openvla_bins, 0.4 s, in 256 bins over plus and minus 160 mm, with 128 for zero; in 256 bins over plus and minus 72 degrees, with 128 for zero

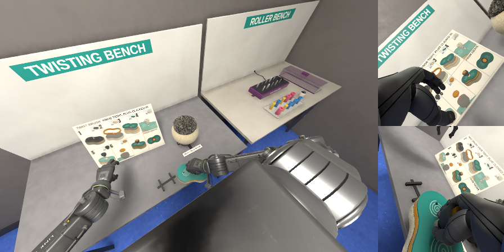R 25 241 658, 0 61 79, -90 -35 27, 21, tips 13 30 102, 18 64 105, 3 63 104, -11 64 102, -23 70 92. L -345 208 597, -17 24 96, 16 96 -21, 41, tips 12 -12 104, 20 -66 106, 5 -67 105, -8 -34 55, -18 -33 50. Base. Head -31 52. Camera 790, 0 -61 -79

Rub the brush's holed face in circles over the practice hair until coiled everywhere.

128 128 128 128 128 128 17 128 128 128 128 128 128 128 128 128 128 129 128 128 128 128 128 128 128 128 128 128 131 128 128 128 128 128 128 128 128 128 128 128 128 128 128 128 127 114 128 128 128
